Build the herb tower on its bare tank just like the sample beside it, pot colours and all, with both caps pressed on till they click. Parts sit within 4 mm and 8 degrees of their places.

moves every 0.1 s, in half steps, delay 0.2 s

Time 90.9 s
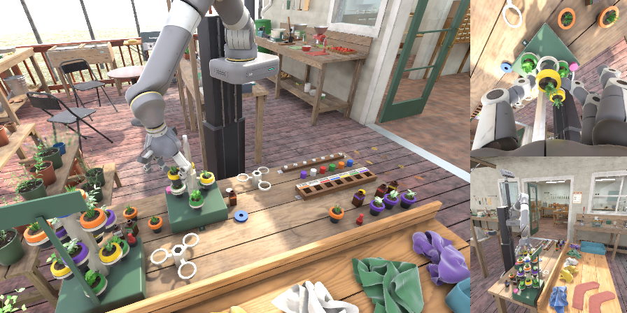C533 R443626424508598516413500549045t500464676i530598675m500532678r470598675e484488465

hold
hold
hold
R500516498
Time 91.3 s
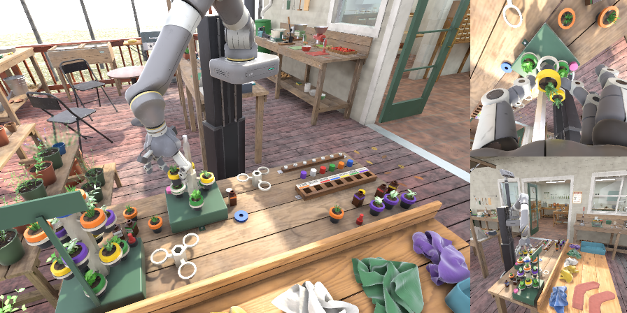C533 R443626424508598516413500549045t500464676i530595676m500532678r470598675e484488465

R499534498
R500538498
R500534498
R500532502
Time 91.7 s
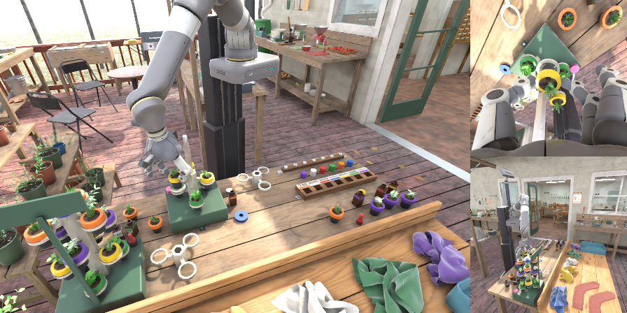C533 R443631424509598516413500549045t500464676i530595676m500532678r470598675e483491464

R500528502t500508498m500488497
R500518500t500503499m500496499
R500508498t500499500m500501500
Rt500498500m500502500
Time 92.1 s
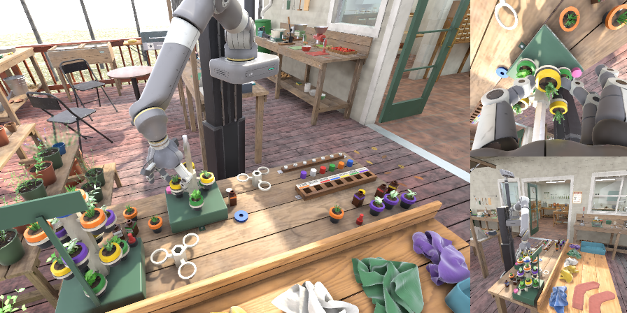C533 R443638424509598516413500549045t500464676i530595676m500532678r470598675e482496461

Rt500497500m500503500
Rt500496500m500504500
Rt500492500i500514493m500508500r500513492
Rt500494500i500520489r500519488
Ri500522486r500519487
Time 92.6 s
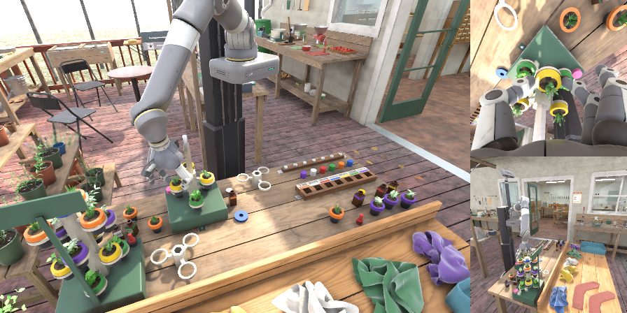C533 R443638424508598516413500549051t500461676i530595676m500536678r470598675e482497461

Ri500515489r500513490
R500488502t500505500i500512490m500495500r500510491
R501464502t500505500m500495500r500507494
R502444499m500495500
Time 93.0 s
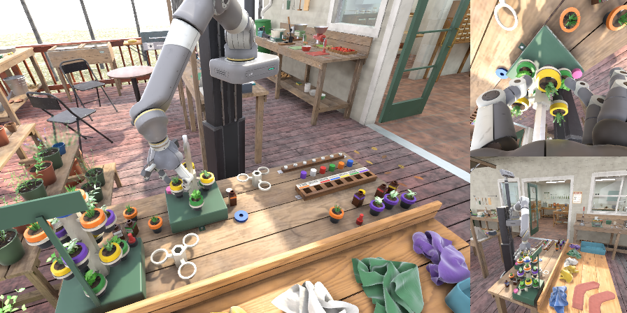C533 R443638424508598516413500549063t500456676i530617663m500542678r470618663e482497461

R507438496t500501500i500502499
R525444484500498500500t500505500i500498502m500493499r500497503
R553458462498494500500t500501500i500500501m500498500r500500501
R582476444498490501500t500505499i500497503m500493498r500497503
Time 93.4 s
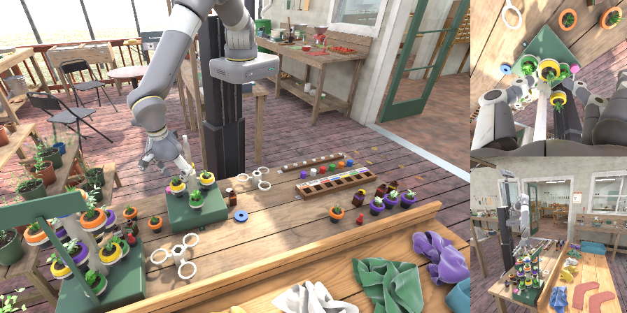C533 R443628423508598515413500549054t500460676i530625657m500537678r470625657e484489464

R605492436498490501500t500500501i500501499m500502500r500501499
R618502441498492501500t500500501
R624508457495494503500t500499500m500504501
R629508481493498502500i500503497r500503497e568486507
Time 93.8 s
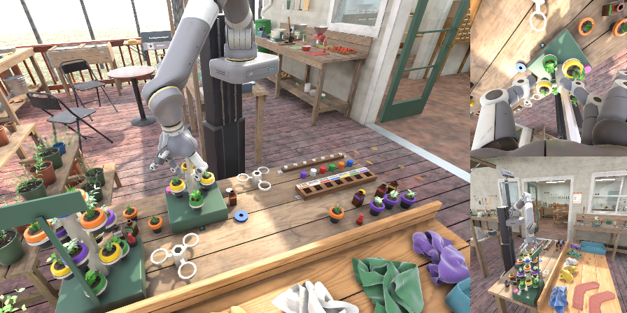C533 R460621412507599514410500543046t500463675i530623659m500532677r470623659e496486464

R629508512493502502500e567472519
R621510543493504502500i500504496
R608514571493508504500
R593518589493510504500
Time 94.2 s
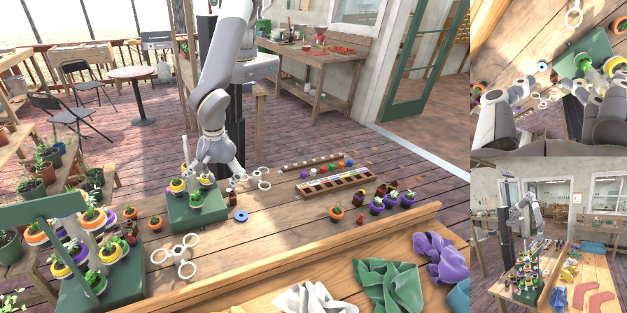C533 R489623408504599510409500542050t500462676i530622660m500536678r470622659e511484465

R577524604493508502500i500504496
R560532612496508501500
R544542618498508501500
R532548619498506501500
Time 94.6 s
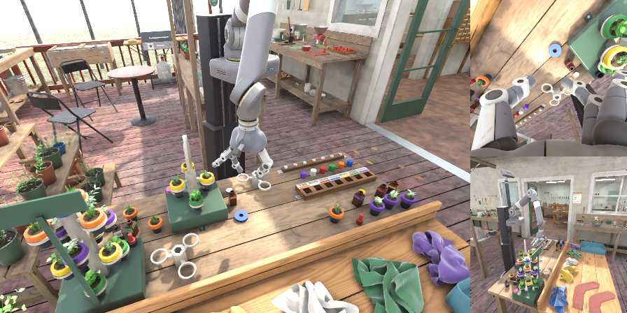C533 R510628427502600504412500547050t500462676i530622660m500536678r470622659e525475474

R524552619498504501500
R514558615498504501500
R508566607
R507566586500502500500e415566445
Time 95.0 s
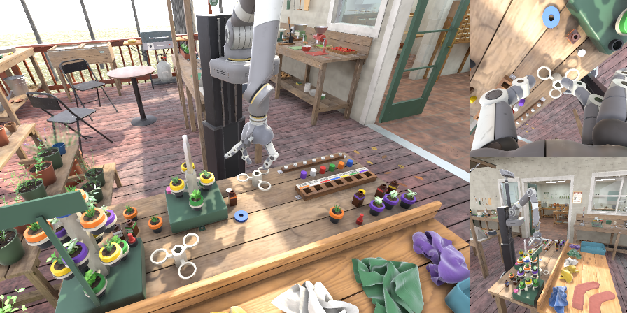C533 R518638454501600501415500552050t500462675i530622659m500536678r470622659e523473475

R506560551498502500500e444568453
R504544524e465554466
R502520509e483526485
R500504502e492506498
